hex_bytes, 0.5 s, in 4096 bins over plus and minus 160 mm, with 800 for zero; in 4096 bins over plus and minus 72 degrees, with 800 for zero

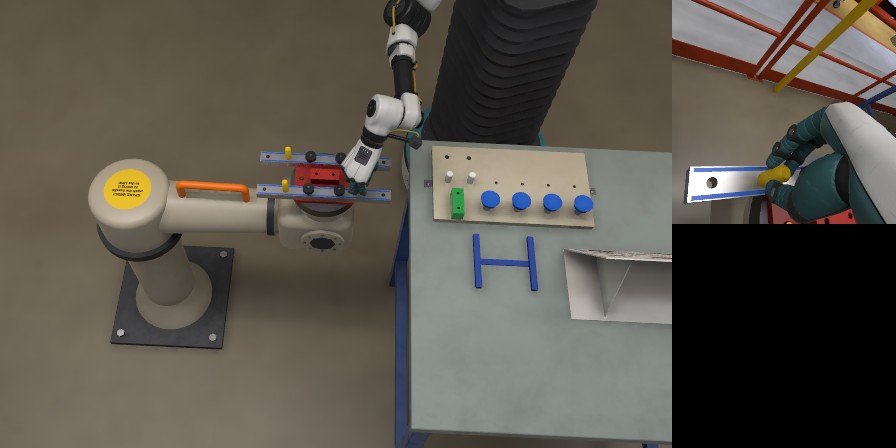R 105 1596 965, 1 100 2, -54 2 -84, 8, tips 15 34 124, 25 56 125, 6 57 125, -10 43 56, -22 42 51. Base. Camera 2524, 2 88 47, 100 -2 0

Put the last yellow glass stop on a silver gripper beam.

7FA7FB7B1800800800B987F573B81E80E8B28108038B68158047E782F7F77F7825800800800
